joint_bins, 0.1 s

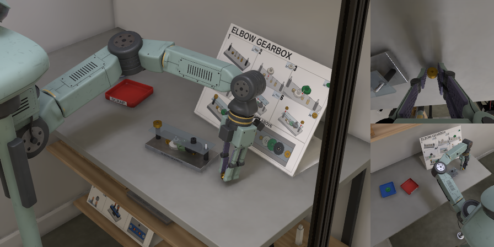R joints 5 105 93 86 63 93 -70, 555 -403 34, -21 8 -97, -34 -94 0, 24. Torso joints 618. Base. Camera -470 -1032 981, 67 50 -55, 59 -81 -2

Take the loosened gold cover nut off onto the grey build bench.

124 133 128 141 138 119 120 32 128 128 128 128
